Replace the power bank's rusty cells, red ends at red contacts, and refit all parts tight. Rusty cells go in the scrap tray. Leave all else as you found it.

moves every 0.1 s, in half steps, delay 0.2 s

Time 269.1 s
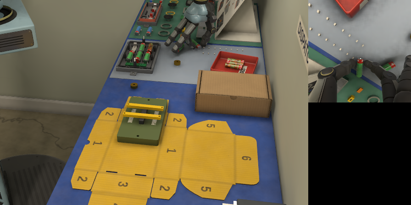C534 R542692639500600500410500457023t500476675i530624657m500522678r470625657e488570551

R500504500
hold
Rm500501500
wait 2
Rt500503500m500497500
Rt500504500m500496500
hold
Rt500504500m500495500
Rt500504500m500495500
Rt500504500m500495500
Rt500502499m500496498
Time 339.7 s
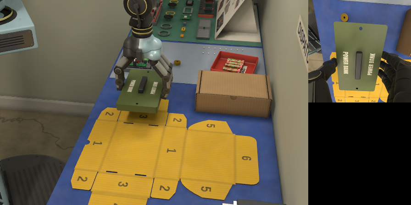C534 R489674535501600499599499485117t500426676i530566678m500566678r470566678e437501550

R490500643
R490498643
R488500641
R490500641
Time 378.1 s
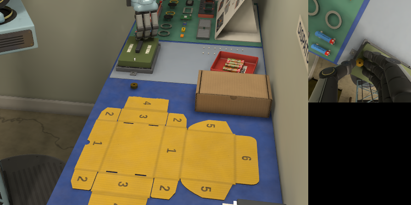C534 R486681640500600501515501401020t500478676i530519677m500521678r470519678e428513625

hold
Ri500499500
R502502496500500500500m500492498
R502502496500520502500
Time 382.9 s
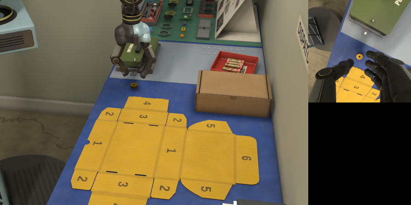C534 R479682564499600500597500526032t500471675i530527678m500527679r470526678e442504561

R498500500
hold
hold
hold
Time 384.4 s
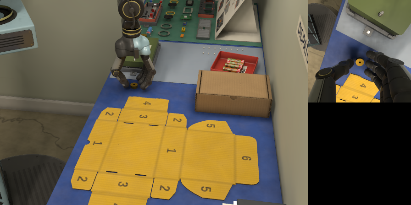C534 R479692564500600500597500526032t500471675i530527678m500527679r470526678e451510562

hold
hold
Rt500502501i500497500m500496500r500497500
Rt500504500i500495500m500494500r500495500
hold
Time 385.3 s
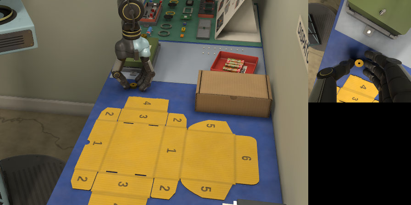C534 R479692564500600500597500526024t500474676i530520678m500521679r470520678e451511562

R502500500t500511496i500496498m500493497r500496498
R500484500500500500500t500515495i500494498m500491497r500493498
R500462500t500513495
R500430500t500512496i500495499m500488496r500495499
R498412502500492500500m500485495
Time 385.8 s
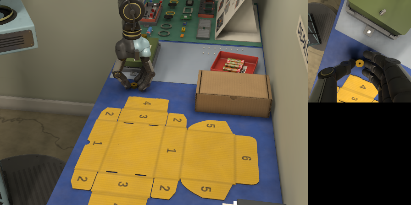C534 R479691564500600500596500527021t500479675i530516676m500523679r470516676e448508562

R499414512500458500500t500509497
R499432522500420500500t500508498m500486496e439462469
R501460530500394500500t500506498i500501500m500488496e466480463
R501478532498388502500t500505499i500501501m500488497r500501501e486494465
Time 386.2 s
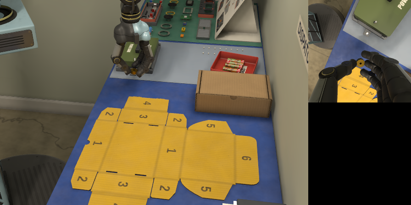C534 R479675565500600500590500543020t500480674i530512676m500524679r470513676e433498559

R500492534498386502500t500504499i500502501m500489497r500502501e499502468
R501496532500386500500t500503499i500502501m500490497e505506468
R499500532502386500500t500502500i500502501r500502501e508508466
R499500532500386500500t500501500i500503501m500492498r500503501
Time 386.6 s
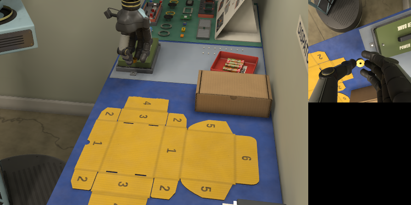C534 R479670572500600499534501594021t500479675i530514676m500523679r470514676e431497552

R500502534500386502500
R499500532500386502500t500501499
R499500530500386500500i500502500m500494498r500502500
R499500532500386500500t500501499
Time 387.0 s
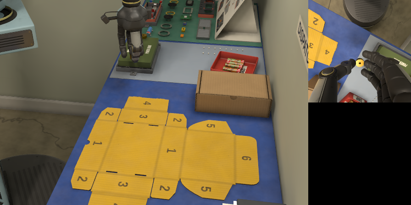C534 R479670579500600500456500590022t500477676i530516677m500522679r470516677e434500546

R500500534500386500500t500504499m500493498
R499500532500386500500t500507498i500498500m500492498r500498500
R499500532500386500500t500511496i500496499m500490497r500496499
R500500534500386500500t500513496i500495499m500489497r500495499e528534451
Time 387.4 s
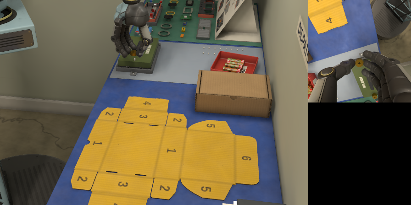C534 R479670585500600500405500531022t500475676i530518677m500521679r470518677e438504539

R499500532500386500500t500510497i500497499m500489496r500497499
R501500530500390500500t500507498i500499500m500490497r500499500
R499500526500406500500t500504499i500501501m500490497r500501501
R499500522500428500500t500502500i500502501m500491497r500503501
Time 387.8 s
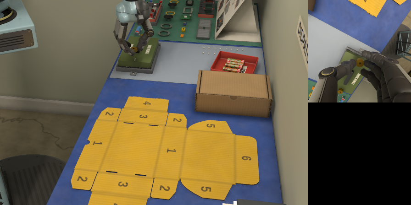C534 R479670591500600500411500454021t500479675i530514676m500523679r470514676e443510530

R499500512500460502500t500501500i500503501m500492497
R500500504500484500500t500501500r500503501
Rt500501499i500503500m500494498
hold
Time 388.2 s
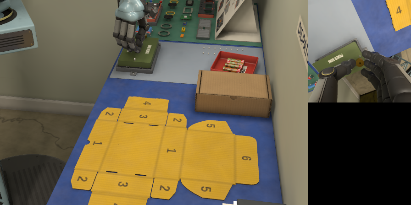C534 R479670595500600500438500421022t500477676i530516677m500522679r470516677e446514526

Rt500501499m500495499r500501500
R500510500t500503499m500494498
R500528500t500506498i500498500m500493498r500499499
R500540500t500510497i500497499m500492497r500497499
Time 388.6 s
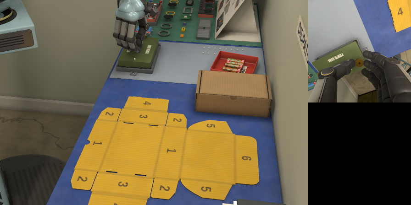C534 R479670595500600500439500421023t500475676i530518677m500521679r470518678e446514527

R500540498t500511497i500496499m500491497r500496499
R500532498r500497499
R500524500t500507498i500499500r500499500
R500516500500500500500t500504498i500501500m500491497r500501500
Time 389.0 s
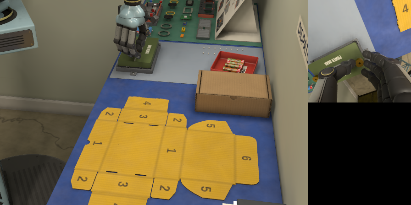C534 R479678595500600500439500421021t500478676i530515677m500522679r470515677e452518529

Rt500502499i500502501m500492498r500502501
Rt500501500m500493498r500503501
Ri500502501
Rt500503499i500501500m500492498r500501500
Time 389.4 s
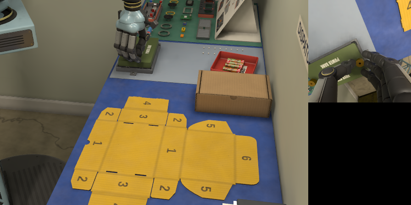C534 R479681595500600500439500421022t500477676i530515677m500522679r470515677e453519529

Rm500493498
R502500502500502500500t500503499
R504500502500508500500
R504500502500540500500t500503499
R502500502502574500500e493484528
R502500502502596500500t500503499m500492498
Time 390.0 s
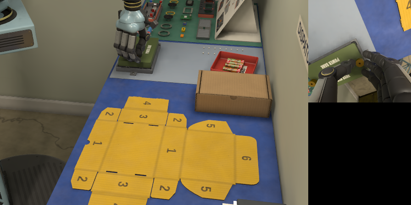C534 R479681595500600500435500424022t500477676i530517677m500522679r470517677e453519531

R500500502500602500500m500491498
R502500502500602500500m500493498
R502500502500602498500
R502500500500604498500t500501500
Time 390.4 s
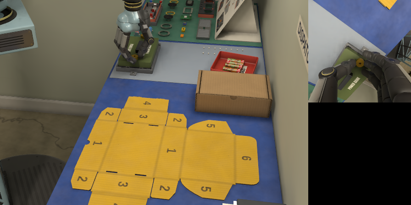C534 R479681595500600500402500478020t500478675i530517677m500521679r470517677e451514540

R502500500500606500500e486480549
R502498500502608500500
R502500500502610500500
R502498502500612500500i500501500r500501500
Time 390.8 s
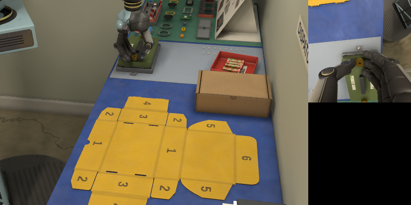C534 R479681595500600500412500547021t500477676i530517677m500521679r470517677e448509550

R502500502500614500500m500494498
R502500500500616500500
R500500500500618500500m500494498
R500500500500618500500t500503499
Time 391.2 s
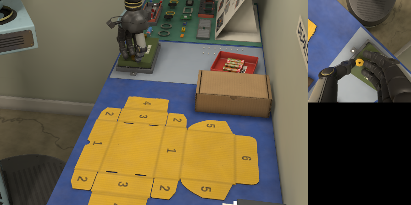C534 R480681595500600500470500595020t500477676i530517677m500521678r470517677e445506561

R500498500500616500500t500504499i500499500r500499500
R500498500500616500500t500505498m500494498
R500500500500616500500
R500500502500618500500
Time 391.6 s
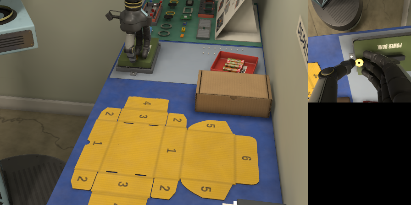C534 R480681594500600500549500587020t500476676i530517677m500520678r470517677e442504571

R500500502500618500500
R500500502500616500500
R500500502500616500500t500506498i500499500r500499500
R500500502500616498500
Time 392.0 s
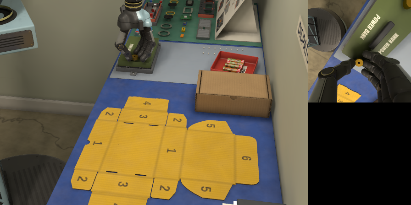C534 R480681594499600500597501524020t500476676i530517677m500519678r470517677e440503581

R500500504500616498500
R502500504500616500500
R502500502502618500500
R502500502500618500500t500505499e490502540
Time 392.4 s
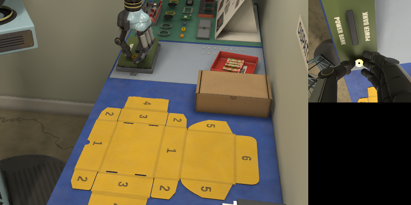C534 R479681594500600500584500446020t500476676i530516677m500520678r470516677e437504590

R502500502500616500500
R502500502500616500500t500504499r500501500
R500500500500616500500t500503499i500501500m500494498
R500500500500618500500t500502499
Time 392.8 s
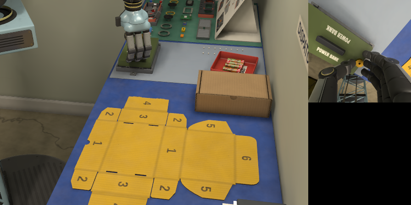C534 R480681594500600500518500402020t500477676i530516677m500521678r470516677e435504598

R500502502500618500500m500494498r500501500
R500500502500616500500
R500500502500614502500m500492498
R500502502500614502500t500504499i500499500m500490498r500499500
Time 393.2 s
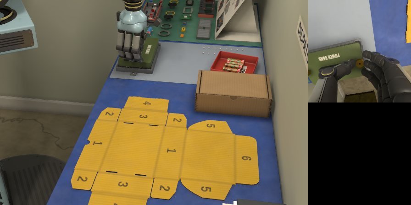C534 R480681594500600500441500420021t500477675i530517677m500522679r470517677e432507609

R500502502500612500500m500490497
R500502502500608500500m500489497
R500502502500588500500t500502500m500491498
R500502500500548500500t500501500i500501500m500492498r500501500
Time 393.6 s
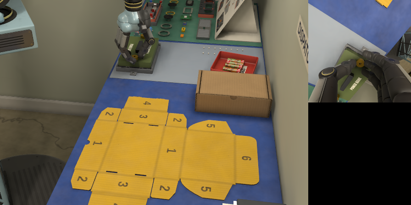C534 R480680594500600500401500485020t500479675i530516677m500522679r470516677e428510621

Rt500499500m500493498
Ri500502500
R502502502500498502500t500499500m500494498r500501500
hold
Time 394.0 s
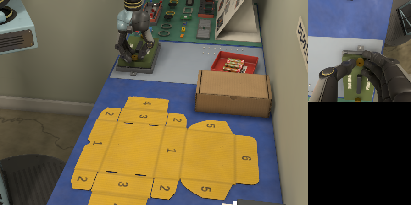C534 R480680594501600500401501516021t500478675i530517677m500522679r470517677e427512624

Rt500503499i500499500
Rt500504499m500493498r500499500
R500500498t500502499i500501500m500495498r500501500
R500500500500496500500t500497501i500506501m500500499r500505501
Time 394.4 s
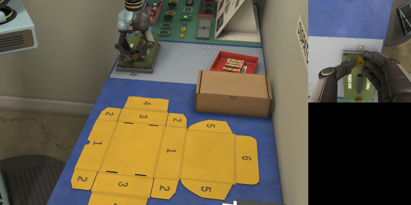C534 R480681594500600500401500516020t500479675i530517677m500522679r470517677e427512624

R500498500500494500500t500493501i500509501m500503499r500508501
R498498500500488500500t500493501m500503499r500508501
R498498498500458500500r500505500
R498498498500422500500
R500498500500398500500
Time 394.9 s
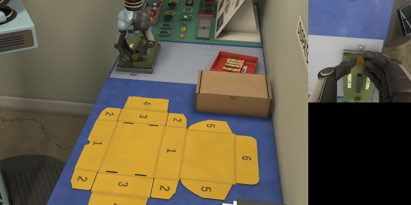C534 R480680594500600500401500510028t500474676i530525678m500525678r470525678e428511622

R500498500500390500500
R500498500500386500500
R500500500500384500500
R500500500500384500500
